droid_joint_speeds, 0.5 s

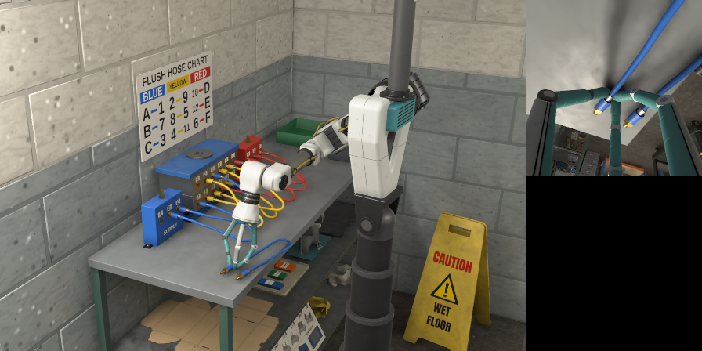R joints 53 25 -93 114 50 -66 -83, 399 124 10, 2 36 -93, -100 8 1, 3, tips 0 -14 197, 1 2 197, -4 5 196. Torso joints 498. Base. Camera -618 1538 1027, 50 -78 -38, -84 -55 1

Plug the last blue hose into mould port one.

[0.16, -0.09, 0.26, -0.08, 0.15, -0.28, 0.54, 0.82, 0.000, -0.022, 0.014, 0.025, 0.015, 0.023, -0.025, 0.015, 0.022, 0.000, 0.000, 0.000, 0.000]
